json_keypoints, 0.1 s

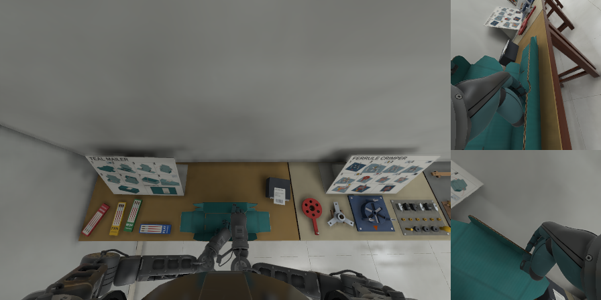R 210 -42 945, 54 0 -84, 84 0 54, 0, tips 18 40 106, 19 57 106, 6 45 63, -10 43 55. L 115 21 779, 39 15 -91, -49 87 -6, 32, tips 14 -23 125, 21 -71 126, 4 -70 125, -12 -70 122. Base. Head 0 69. Camera 216 0 1696, 36 0 -93, 0 -100 0
{"right": {"points": [145.0, -41.0, 1046.1, 201.9, -41.6, 940.0, 218.7, -41.6, 950.8], "thumb": [18.2, 40.5, 105.7], "index": [18.6, 57.4, 106.1], "middle": [6.4, 44.8, 62.7], "ring": [-10.0, 43.0, 55.3]}, "left": {"points": [68.7, 2.9, 887.9, 102.6, 44.0, 777.3, 128.2, -1.2, 780.6], "thumb": [13.7, -23.1, 124.5], "index": [20.9, -70.8, 125.9], "middle": [4.0, -69.6, 125.2], "ring": [-12.5, -70.3, 121.6]}, "base": [0.0, 0.0, 0.000], "head": [-0.001, 1.199]}

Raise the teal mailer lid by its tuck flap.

{"right": {"points": [208.1, -43.1, 1044.1, 250.8, -43.7, 931.5, 268.8, -43.7, 940.1], "thumb": [19.7, 51.9, 98.0], "index": [20.1, 48.4, 102.6], "middle": [6.4, 44.6, 62.8], "ring": [-9.9, 42.2, 55.9]}, "left": {"points": [71.5, 7.8, 872.1, 107.9, 44.2, 762.2, 126.0, 12.8, 763.8], "thumb": [25.7, -31.9, 123.0], "index": [21.9, -64.9, 124.8], "middle": [4.0, -69.3, 125.2], "ring": [-12.5, -71.1, 121.6]}}
